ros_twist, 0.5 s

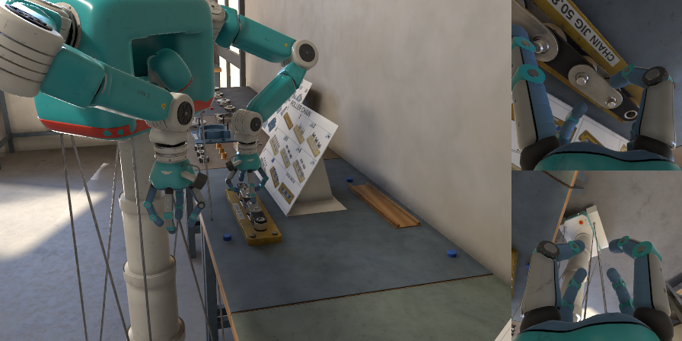R 294 -239 201, -1 0 -100, -90 -43 1, 44, tips 0 -29 123, 29 0 123, 0 29 123, -29 0 123. L 175 259 58, -1 0 -100, -76 -65 1, 43, tips 0 28 111, 91 0 113, 0 -28 112, -89 0 114. Base. Camera 813 -889 597, -44 83 -34, 88 47 -1

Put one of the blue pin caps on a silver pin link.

right_twist: {linear: {x: 0.000, y: 0.000, z: 0.000}, angular: {x: 0.00, y: 0.00, z: 0.00}}
right_gripper: {position: 0.044}
right_thumb: {thumb_x: 0.000, thumb_y: 0.000, thumb_z: 0.000}
right_index: {index_x: 0.000, index_y: 0.000, index_z: 0.000}
right_middle: {middle_x: 0.000, middle_y: 0.000, middle_z: 0.000}
right_ring: {ring_x: 0.000, ring_y: 0.000, ring_z: 0.000}
left_twist: {linear: {x: 0.000, y: 0.000, z: 0.042}, angular: {x: 0.00, y: 0.00, z: 0.00}}
left_gripper: {position: 0.044}
left_thumb: {thumb_x: 0.000, thumb_y: 0.000, thumb_z: 0.000}
left_index: {index_x: -0.001, index_y: 0.000, index_z: 0.001}
left_middle: {middle_x: 0.000, middle_y: 0.000, middle_z: 0.000}
left_ring: {ring_x: -0.008, ring_y: 0.000, ring_z: -0.007}
cmd_vel: {linear: {x: 0.000, y: 0.000}, angular: {z: 0.000}}
